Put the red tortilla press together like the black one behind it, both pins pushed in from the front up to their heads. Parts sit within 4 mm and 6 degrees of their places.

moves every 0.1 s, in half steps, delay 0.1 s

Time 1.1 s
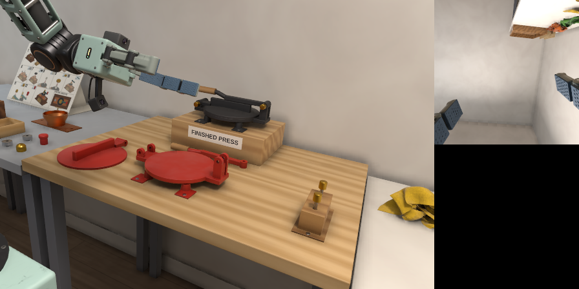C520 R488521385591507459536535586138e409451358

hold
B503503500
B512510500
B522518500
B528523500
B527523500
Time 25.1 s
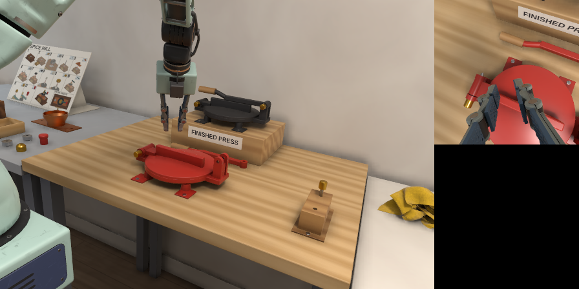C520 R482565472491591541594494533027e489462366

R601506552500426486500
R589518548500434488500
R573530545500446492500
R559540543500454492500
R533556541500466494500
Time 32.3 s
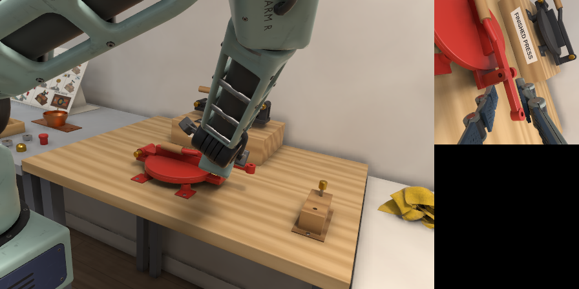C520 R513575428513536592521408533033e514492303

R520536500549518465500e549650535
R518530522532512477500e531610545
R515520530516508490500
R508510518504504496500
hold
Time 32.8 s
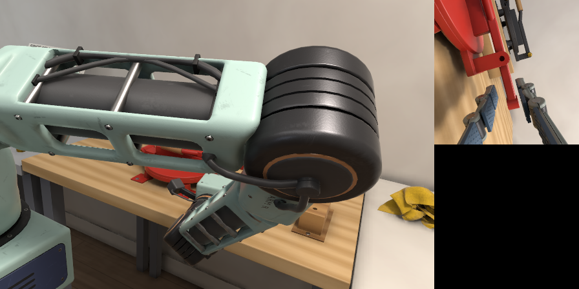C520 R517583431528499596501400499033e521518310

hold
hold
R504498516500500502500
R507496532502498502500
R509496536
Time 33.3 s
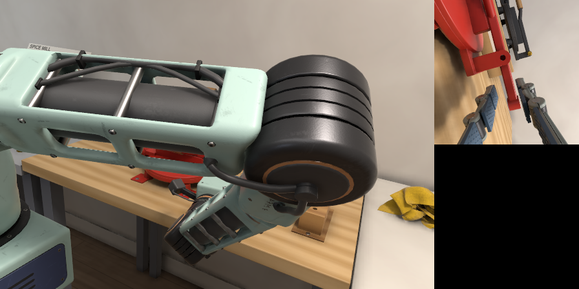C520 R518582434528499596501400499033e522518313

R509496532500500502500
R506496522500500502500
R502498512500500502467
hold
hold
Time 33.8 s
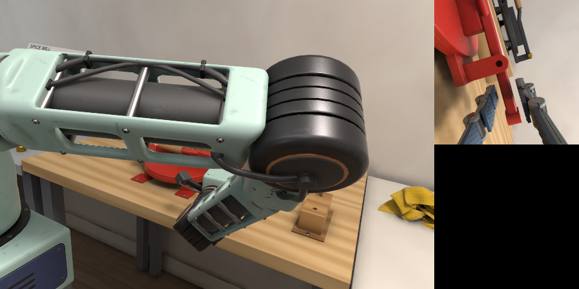C520 R519581440527499596502400499032e522518317

R500500500
hold
hold
R500496500
R500474500
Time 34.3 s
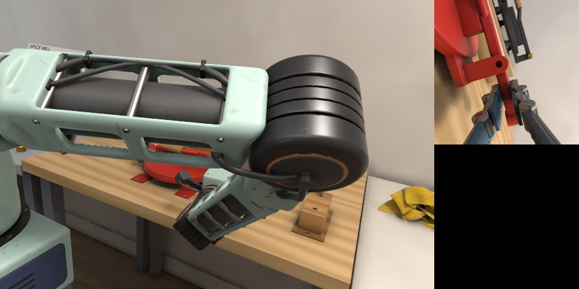C520 R519581440527499596502400499015e522518317

R498450502498500502500e496450488
R492446504480500510500e484402500
R482456508462498521500e466346521
R472470513448498527500e443316543
R470482515443498529500e419316559
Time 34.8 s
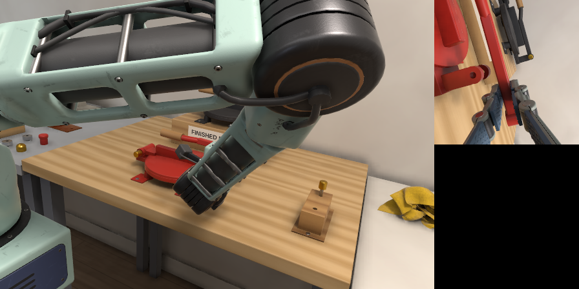C520 R517571441526522594512403519015e515485321

R472488515441500529500e397332572
R474488516441500529500
R472488519441500531500
R472490519441500531500
R472488521443500529500
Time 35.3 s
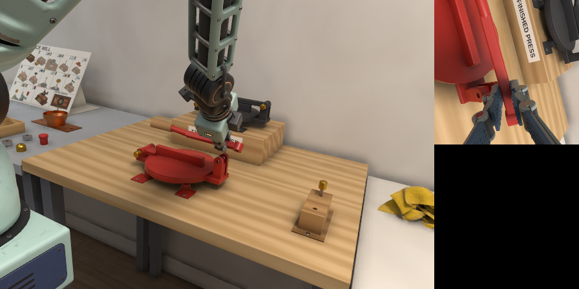C520 R510568446512574566534435568015e486451344

R472488523443500529500e446494601
R474494520441500529500e486528600
R478504516440500527500
R484518512454500521500
R488530506470500515500
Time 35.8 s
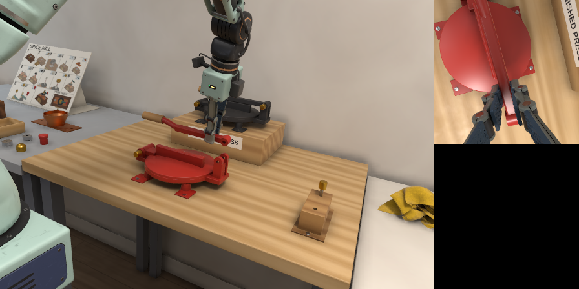C520 R504565451491597521544485589015e479454366

R494520500
R498506498498500502500
hold
R502500498
hold
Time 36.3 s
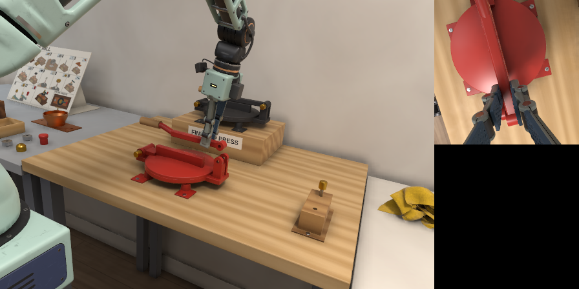C520 R502569452486599508545499590015e482461374

hold
R502500498500500502500
R504502494
R504504492
R502506496
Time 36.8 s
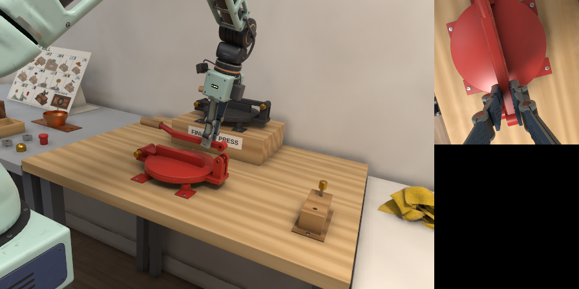C520 R503570451485599508545500590015e482462374

R500508500
R500510500
R500510500
R500510500
R500510500
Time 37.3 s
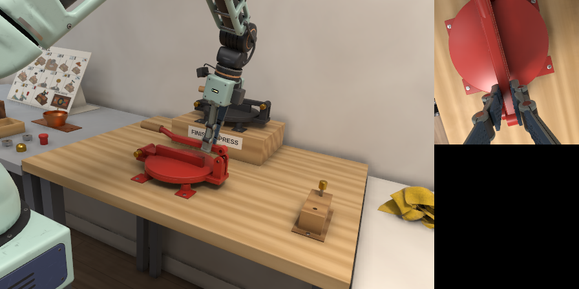C520 R503572451485599508545500590015e483463374

R500512500
R500508500
hold
hold
R498506498500498500500
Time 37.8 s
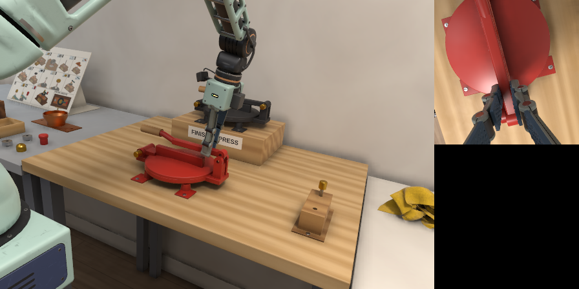C520 R503575451485599508544500590015e484463375

R498514498
R498516500
R500512500
R500508500
R500508500500500500514
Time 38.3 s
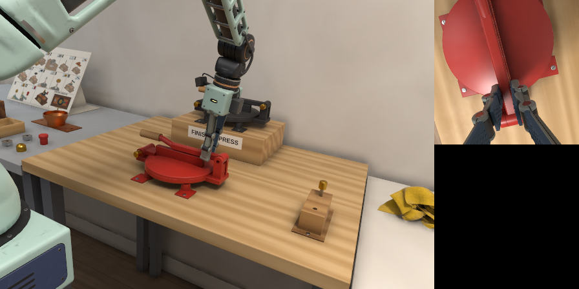C520 R503578451485599507544500590015e484465376

hold
hold
hold
R500496500
R504472498
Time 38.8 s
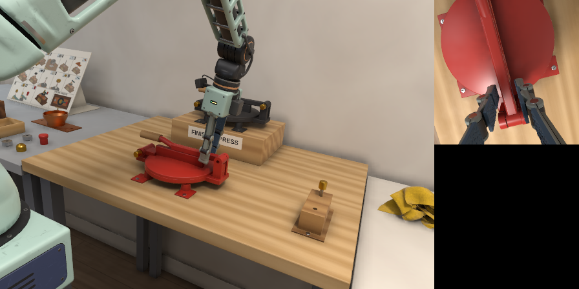C520 R503579451486599507544500590029e484465376

R510446496500500498507
R522430490500502488500
R536434481500504474500
R556460473499508452500
R573484465499512432500
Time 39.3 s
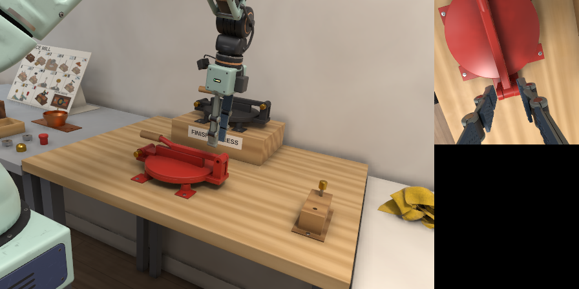C520 R511564447506600507546491588036e474454371

R581496461495510424500
R585500460487508424500
R591506464473506426500
R595510466461508431500
R595514470449510441500
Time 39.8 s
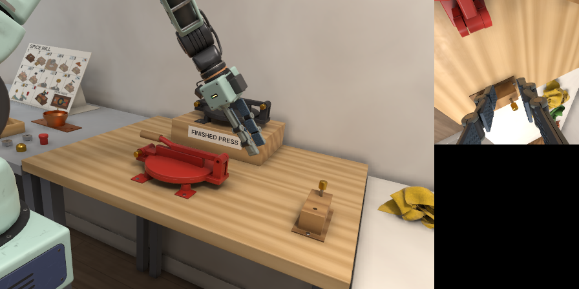C520 R535564436567574489540477589036e455456386

R593520470441512451500
R587530468449512465500
R577534469464508477500
R565534469480504486500
R548532477
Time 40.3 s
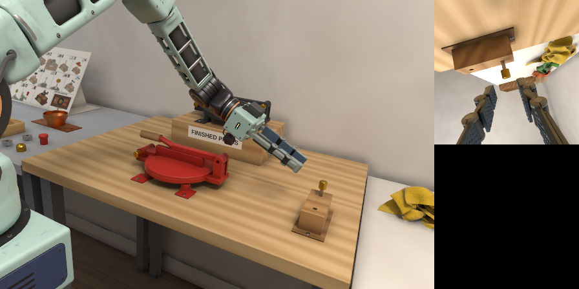C520 R557571429582542460544500590036e460483406

R526520486498500498500
R508506496
hold
hold
R516508492
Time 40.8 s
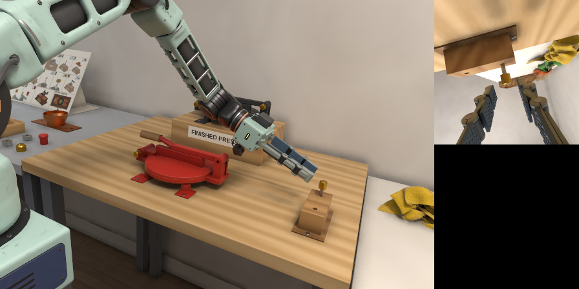C520 R561574427582541459544500590036e462486406

R532514485502500500500
R538518481
R534516483
R522512490
R510504496502498500464
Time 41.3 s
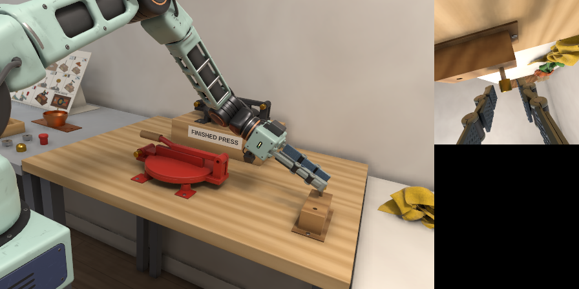C520 R569578423582541460544500590036e466489406

R504500498
R500500498500500500500
R500502500
hold
hold
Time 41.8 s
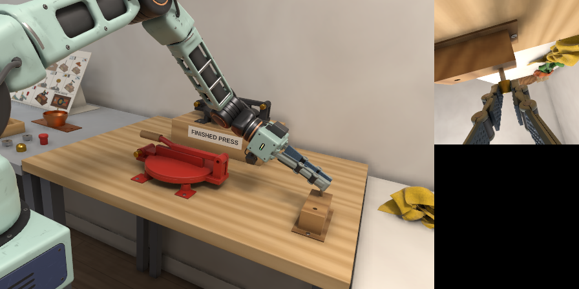C520 R569578423582541460544499590016e466489406

R500496500
R500472500
R500440500
R498420500e496446474
R492420498506502500500
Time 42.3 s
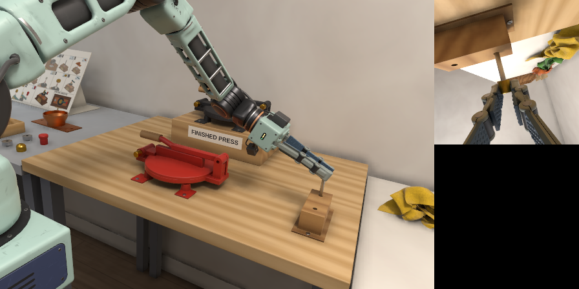C520 R569567423582541461544499590016e465481402

R462444489528506501500
R428472479552510503500
R405490472568516507500
R397500470578524513500
R397506472578528519500
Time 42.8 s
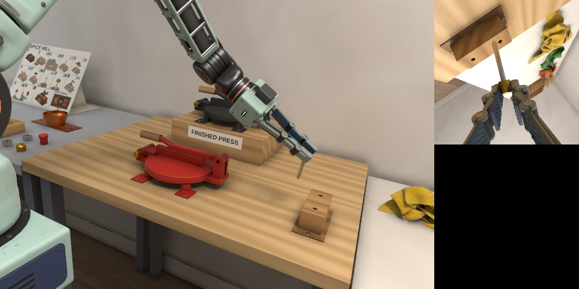C520 R553559418577558476552464578016e457461390

R398510476576532523500
R402514480572536527500
R406518486569538531500
R410522492565540537500
R410528496563542541500
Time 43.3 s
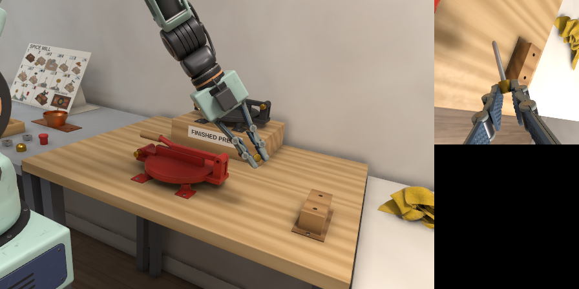C520 R523563412554584507583446514016e446440362

R418532501557542541500
R426534507549540541500
R436534511541536539500
R448532515533528535500
R454532517527524532500
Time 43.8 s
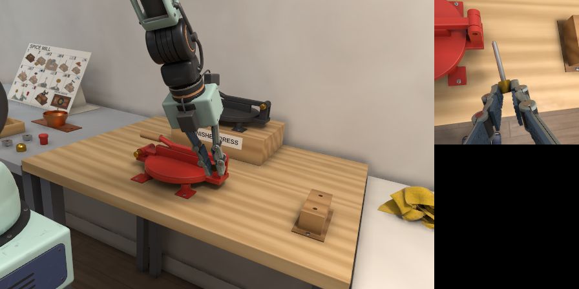C520 R503572413528591531592483466016e452437351

R464532527520520526500
R477536538512512516500
R489528534
R496514516502500502500
hold
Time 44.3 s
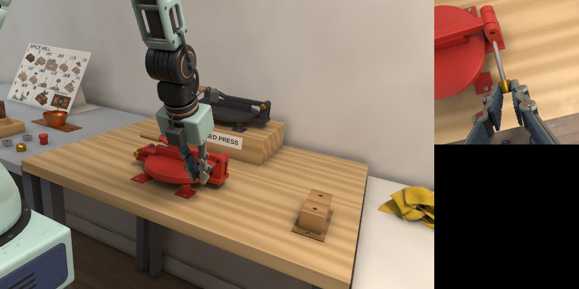C520 R497579420520590538590498456016e461441355

hold
R500500502
R504500508498502500500
R508500512
R508500514500502502500
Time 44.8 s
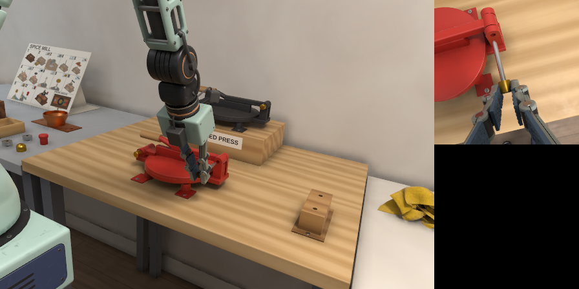C520 R498579421520591537589498455016e461441356

R508500512
R506500512
R506500516
R508498518
R510500520
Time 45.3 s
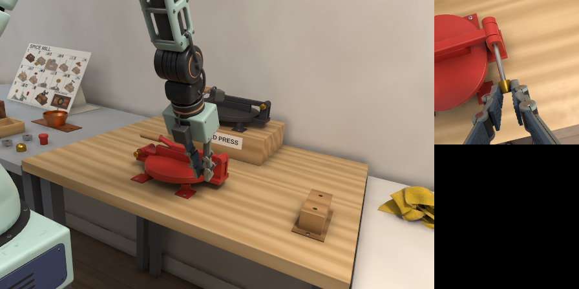C520 R500579425520591537589499455016e463442357

R512500524
R515500528
R517500532
R517500534
R515500532
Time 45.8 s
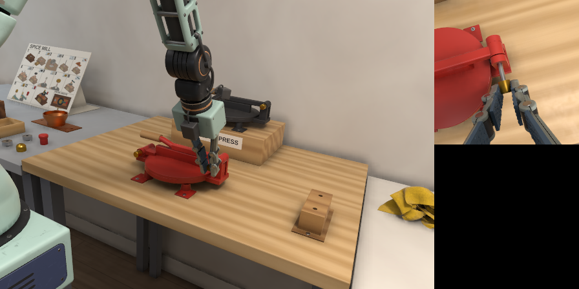C520 R504579433520591537589499455016e466445362

R512500526
R510500520
R506500514
R504500508
hold
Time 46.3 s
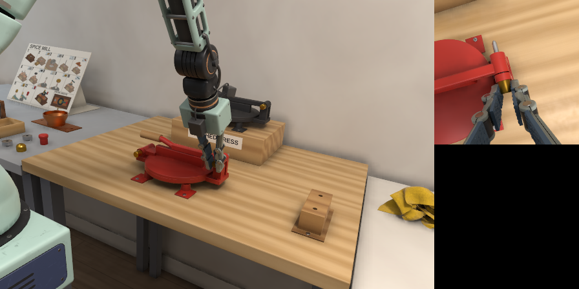C520 R507579437520591537589499455016e467447364

hold
R500500500
hold
R500500500500500500500
hold
R500500502500500500511
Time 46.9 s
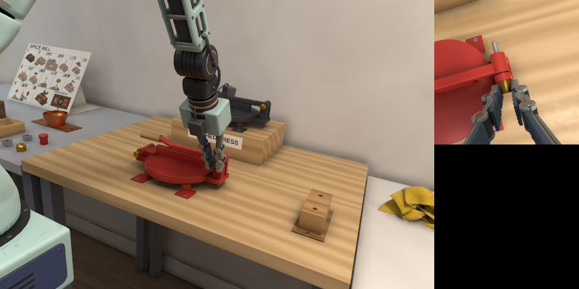C520 R507579437520591537589499455016e467447364

hold
hold
R500502500
R498490496
R492460486
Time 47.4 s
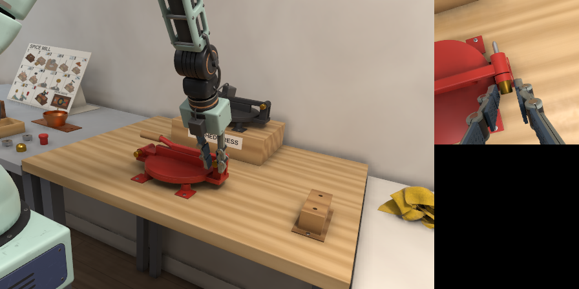C520 R507579438520591537589499455027e467447364

R488428476500500500538
R483408468
R483404468
R486414474
R490434482
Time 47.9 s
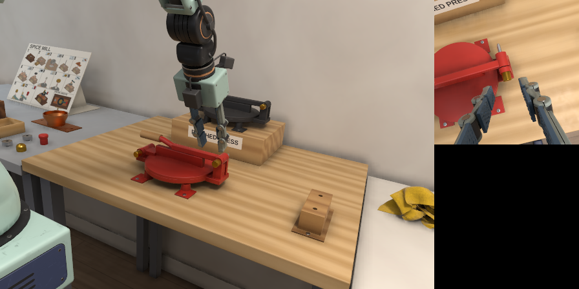C520 R503558431520590537589499455056e454436346

R494468492
hold
hold
hold
hold
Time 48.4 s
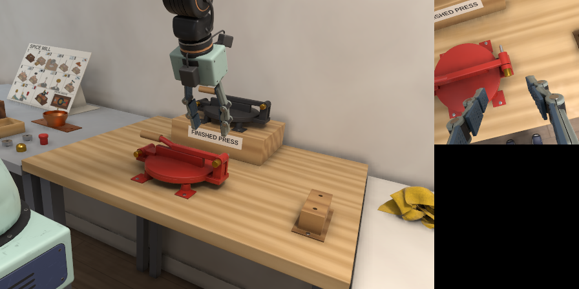C520 R502552429520591537589499455065e451435344

hold
hold
hold
hold
hold
